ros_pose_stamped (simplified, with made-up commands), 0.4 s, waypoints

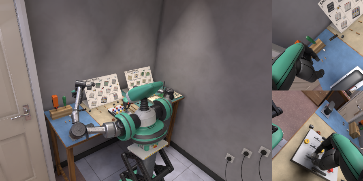R 432 -133 80, 3 1 -100, -3 100 1, 3, tips 16 33 125, 16 57 126, 6 45 63, -10 43 56, -22 42 51. L 472 330 293, 0 0 -100, -99 17 0, 15, tips 15 -26 124, 15 -68 125, 6 -44 74, -9 -40 66, -21 -39 60. Base. Camera -739 862 1065, 65 -61 -45, -65 -76 8
right_pose: {position: {x: 0.4320, y: -0.1328, z: 0.0795}, orientation: {x: -0.017, y: 1.000, z: 0.007, w: 0.013}}
right_gripper: {position: 0.0032}
right_thumb: {thumb_x: 0.0156, thumb_y: 0.0328, thumb_z: 0.1247}
right_index: {index_x: 0.0161, index_y: 0.0571, index_z: 0.1261}
right_middle: {middle_x: 0.0061, middle_y: 0.0448, middle_z: 0.0631}
right_ring: {ring_x: -0.0101, ring_y: 0.0431, ring_z: 0.0558}
right_little: {little_x: -0.0219, little_y: 0.0419, little_z: 0.0510}
left_pose: {position: {x: 0.4716, y: 0.3302, z: 0.2926}, orientation: {x: -0.644, y: 0.765, z: 0.001, w: 0.000}}
left_gripper: {position: 0.0148}
left_thumb: {thumb_x: 0.0148, thumb_y: -0.0260, thumb_z: 0.1243}
left_index: {index_x: 0.0152, index_y: -0.0680, index_z: 0.1251}
left_middle: {middle_x: 0.0058, middle_y: -0.0435, middle_z: 0.0740}
left_ring: {ring_x: -0.0094, ring_y: -0.0396, ring_z: 0.0664}
left_little: {little_x: -0.0209, little_y: -0.0390, little_z: 0.0599}
base: {forward: 0.0000, left: 0.0000, turn_left: 0.000}

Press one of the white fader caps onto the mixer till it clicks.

right_pose: {position: {x: 0.4319, y: -0.1325, z: 0.0806}, orientation: {x: -0.017, y: 1.000, z: 0.007, w: 0.012}}
right_gripper: {position: 0.0000}
right_thumb: {thumb_x: 0.0162, thumb_y: 0.0429, thumb_z: 0.1214}
right_index: {index_x: 0.0178, index_y: 0.0482, index_z: 0.1228}
right_middle: {middle_x: 0.0060, middle_y: 0.0448, middle_z: 0.0630}
right_ring: {ring_x: -0.0102, ring_y: 0.0433, ring_z: 0.0555}
right_little: {little_x: -0.0215, little_y: 0.0420, little_z: 0.0512}
left_pose: {position: {x: 0.4718, y: 0.3300, z: 0.2923}, orientation: {x: -0.644, y: 0.765, z: 0.002, w: 0.000}}
left_gripper: {position: 0.0142}
left_thumb: {thumb_x: 0.0150, thumb_y: -0.0252, thumb_z: 0.1243}
left_index: {index_x: 0.0150, index_y: -0.0677, index_z: 0.1250}
left_middle: {middle_x: 0.0057, middle_y: -0.0437, middle_z: 0.0742}
left_ring: {ring_x: -0.0095, ring_y: -0.0397, ring_z: 0.0664}
left_little: {little_x: -0.0207, little_y: -0.0389, little_z: 0.0599}
base: {forward: -0.0001, left: -0.0001, turn_left: 0.000}
